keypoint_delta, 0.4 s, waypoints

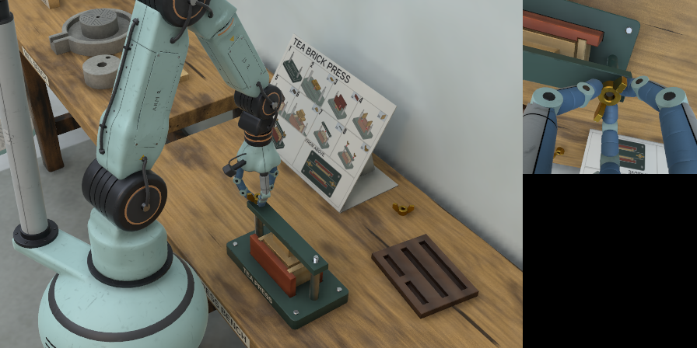R -16 1099 1261, 0 100 -7, -29 6 95, 17, tips 0 -17 147, 15 8 146, -13 8 145. Base. Camera 2060, -1 63 77, 100 1 0

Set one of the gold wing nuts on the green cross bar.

R500502500494500504503499496t500529483i473480478m523484484 B500500501
